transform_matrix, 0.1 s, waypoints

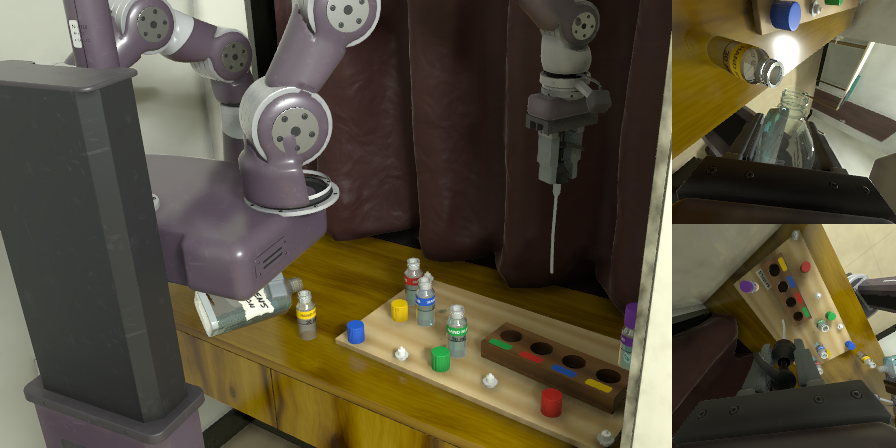R 359 -483 340, -1 1 -100, -81 58 1, 30. L 196 -47 105, -56 -60 -56, -29 -50 82, 56. Base. Camera -734 -704 770, 79 44 -42, 46 -88 -6
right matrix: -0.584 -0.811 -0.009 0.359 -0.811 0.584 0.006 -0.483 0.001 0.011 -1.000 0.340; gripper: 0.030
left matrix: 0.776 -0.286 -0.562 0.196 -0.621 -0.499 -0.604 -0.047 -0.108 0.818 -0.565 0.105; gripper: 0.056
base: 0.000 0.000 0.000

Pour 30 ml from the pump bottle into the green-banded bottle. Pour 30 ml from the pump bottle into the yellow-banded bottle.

right matrix: -0.580 -0.815 -0.010 0.359 -0.815 0.580 0.006 -0.483 0.001 0.012 -1.000 0.340; gripper: 0.023
left matrix: 0.776 -0.284 -0.563 0.196 -0.621 -0.500 -0.604 -0.046 -0.109 0.818 -0.565 0.106; gripper: 0.046
